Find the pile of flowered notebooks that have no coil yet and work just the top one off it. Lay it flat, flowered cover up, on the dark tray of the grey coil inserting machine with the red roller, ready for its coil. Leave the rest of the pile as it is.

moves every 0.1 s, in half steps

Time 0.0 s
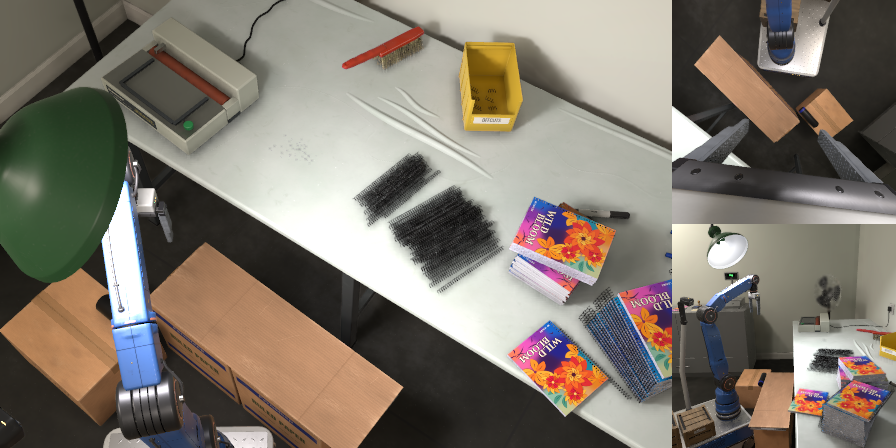C558 R387877474500600500400500498128

R499496498500500500460
R505506503503502497460
R515520514506504495460
R530532529512506490500
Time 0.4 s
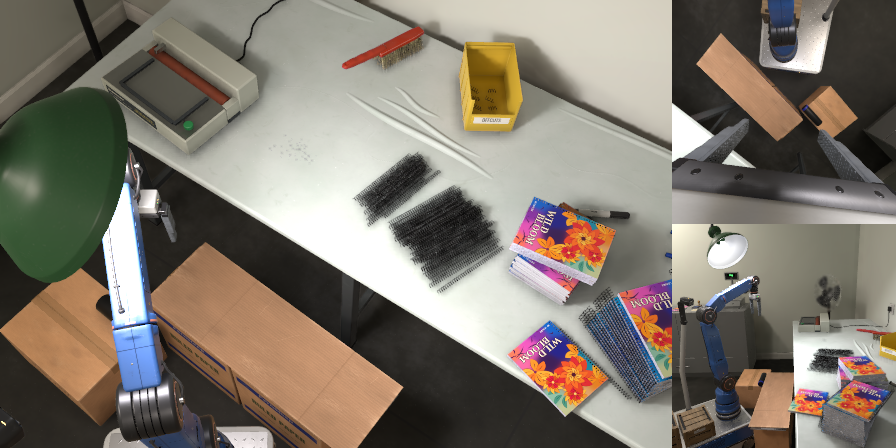C558 R390881476502600502400502500114

R546544547518508484500
R562544560523510480460
R576540570524512479460
R584530573526512478460
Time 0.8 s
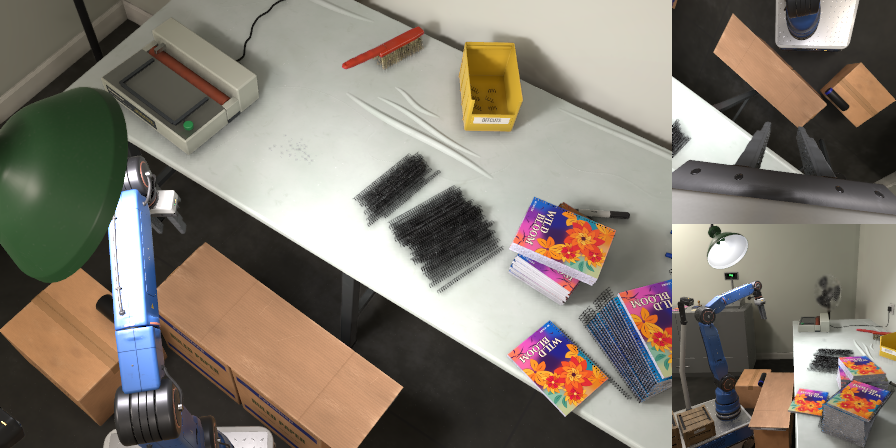C558 R404890490517597517402515509034

R591520572526512478460
R596508568526512478480
R599500563523512478500
R602494557523512478500
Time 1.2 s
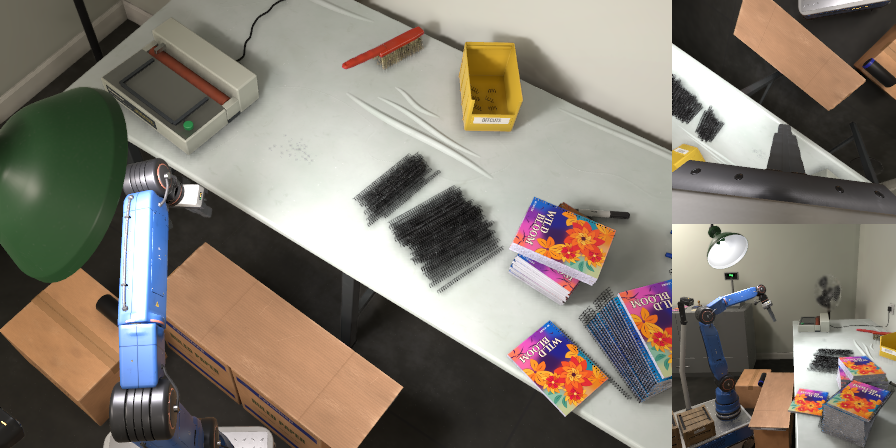C558 R425893504533590530406528521000

R605490555521512479500
R607482548520510477500
R607480542519510479500
R608474537519510479500
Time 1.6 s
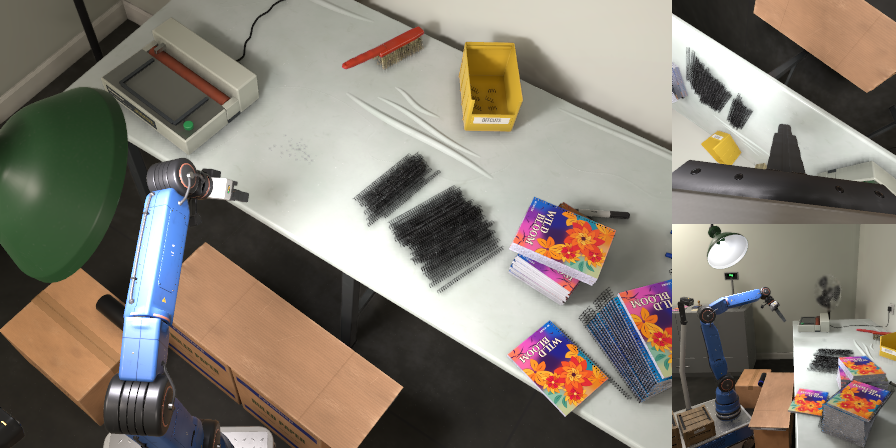C558 R449890514548579538413537532000

R609472535517508477500
R610468532516506476500
R610466530516506476500
R609462525516506476500
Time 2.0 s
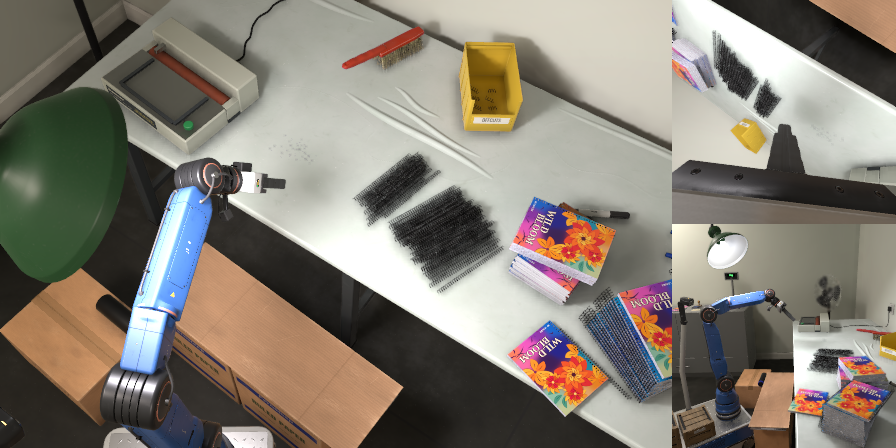C558 R473885521561566543421546541000

R609458522515506474500
R609456520515504474500
R608454515512504474500
R607452511511502472500
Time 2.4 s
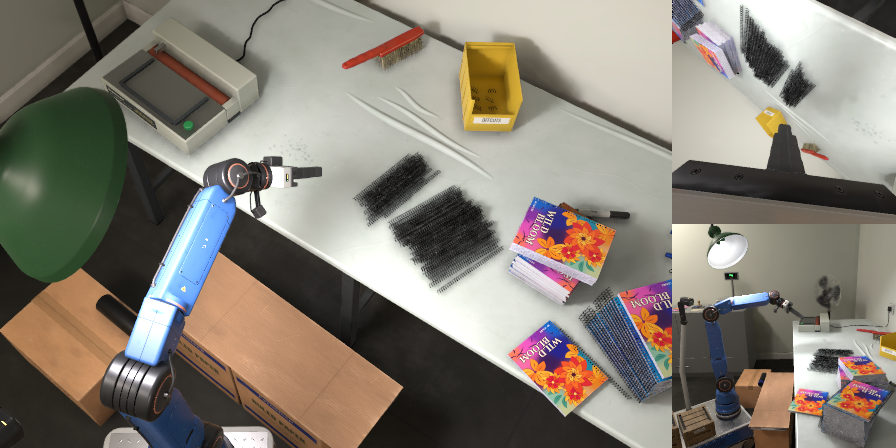C558 R496876525573551547431555547000

R607452511509502474500
R607450505509500474500
R608450502508500472500
R605448499506500474500
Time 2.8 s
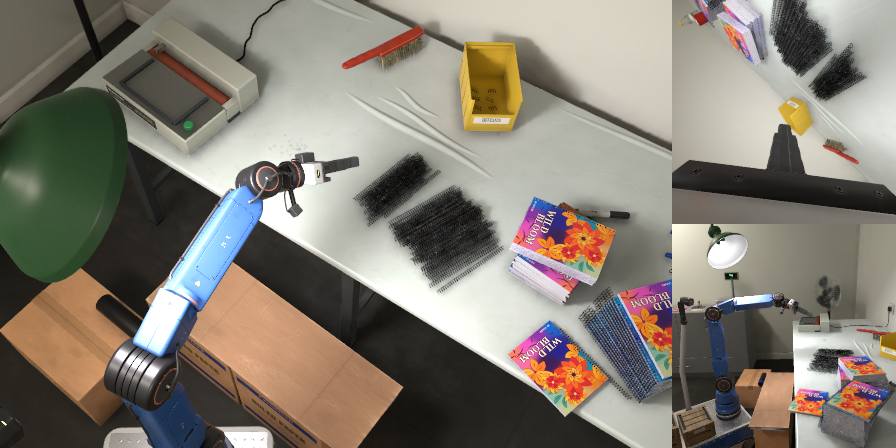C558 R519867526580534549442565550000

R605450499505498472500
R604450492502496472500
R604454489501496473500
R605454487501496473500
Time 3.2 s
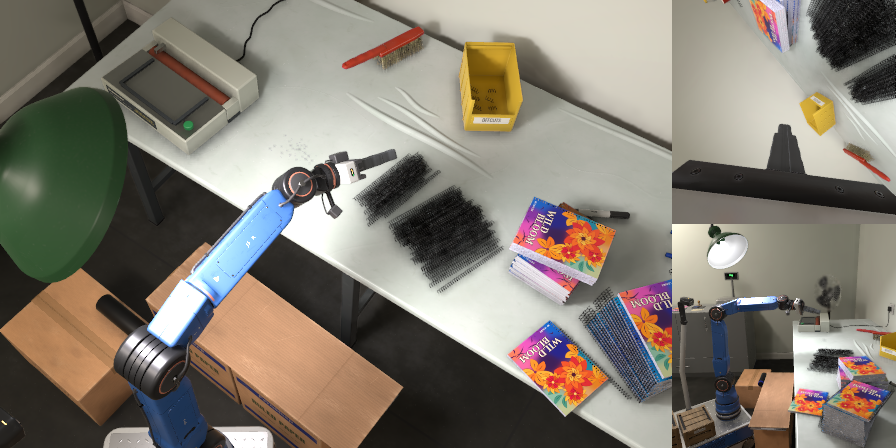C558 R542858525584519552453574549000

R605456484498494473500
R604460479495494473500
R604464474493494474500
R601470471492492475500
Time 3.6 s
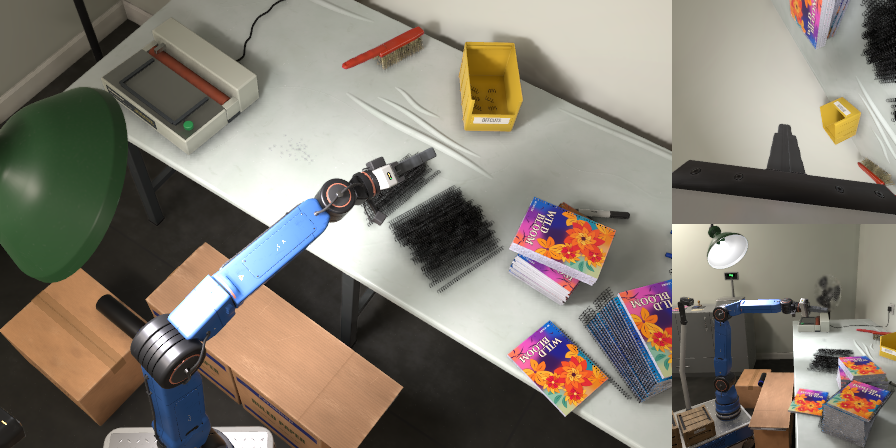C558 R565852521583506556466584543000

R600476466490492477500
R582480466490494482500
R553486476494496490500
R533484480496496493500
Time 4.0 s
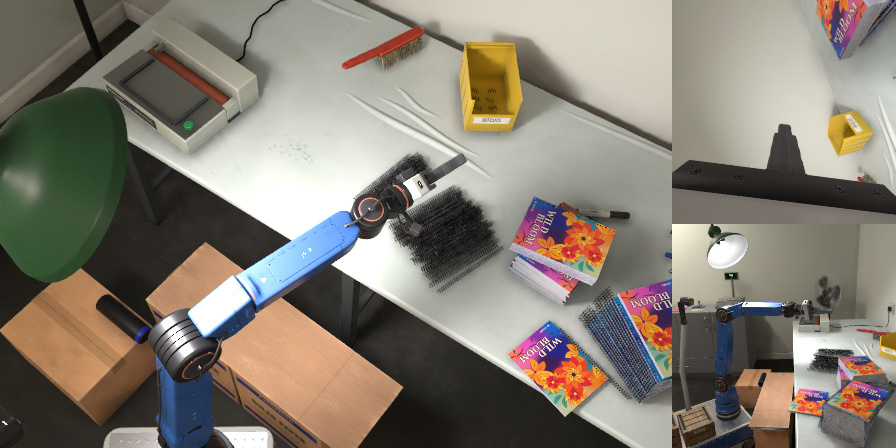C558 R581850515580500560473589536000

R530490482495498494500
R531494484495498494500
R528492484496498495500
R537492476493496495500
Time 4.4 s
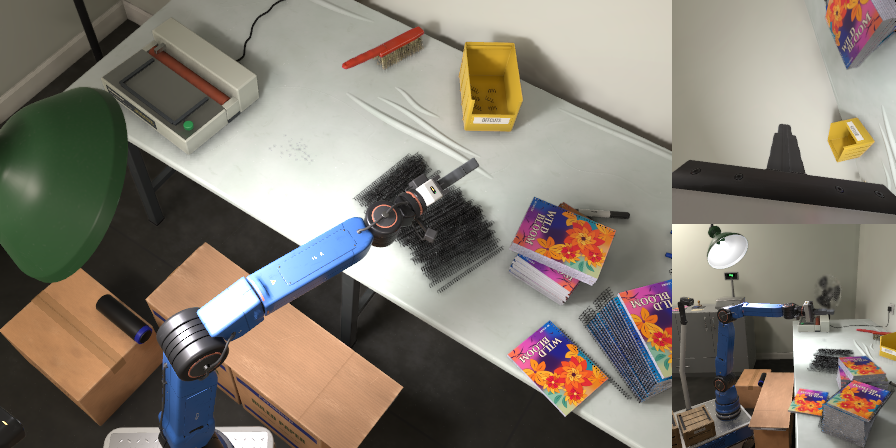C558 R588850512579499561476592532000

R561498461487494490500
R582510448482492489500
R587512438482490489500
R582516432482490492500
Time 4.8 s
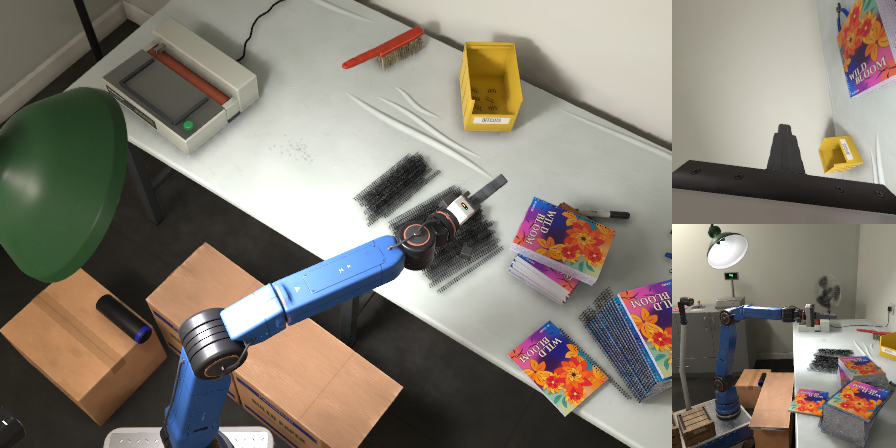C558 R605853500575502567481597518000

R578520428481492493500
R572526425482494494500
R568530423482494494500
R563532420482492497500
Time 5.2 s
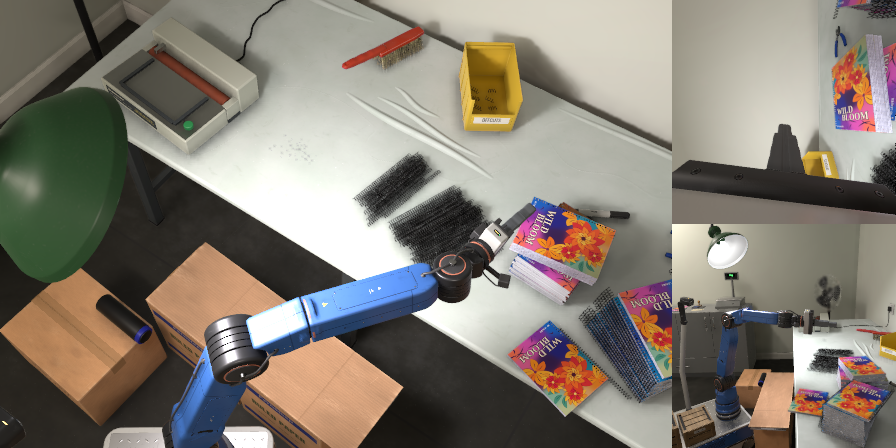C558 R619859486571508570484599505000

R562536418480492499500
R557540422479492500500
R549546434479490503500
R536544450480488504500
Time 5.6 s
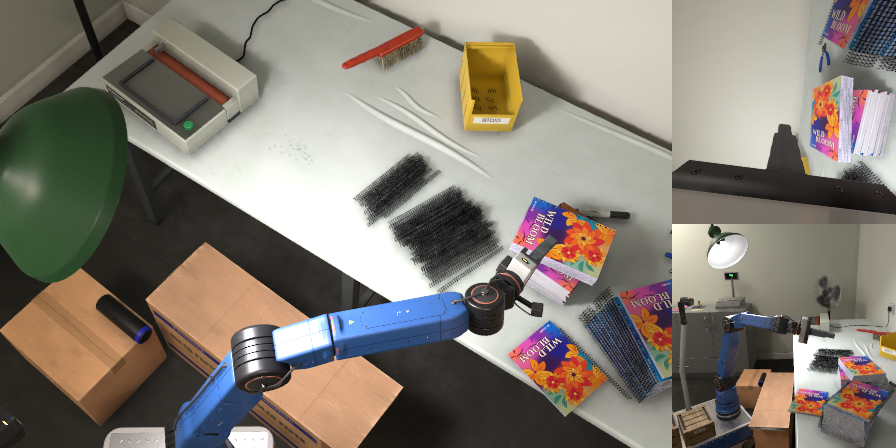C558 R632870469565521573483598487000

R522532470486490502500
R511518488490492501500
R503506495
hold
